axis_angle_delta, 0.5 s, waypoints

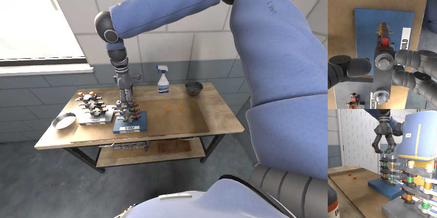R 665 39 231, 0 1 -100, -99 17 0, 28, tips 0 -26 158, 15 25 160, -15 25 160. Base. Head -15 45. Camera 136 -24 656, 67 -18 -72, -26 -97 0

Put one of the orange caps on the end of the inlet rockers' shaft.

position: 2.0 -9.7 -2.4; rotation: 0.29 0.69 -0.66 0.1; gripper: 2.9; thumb: 0.0 -0.1 0.1; index: 0.0 0.0 0.0; middle: 0.0 0.0 0.0
base: 0.0 0.0 0.0
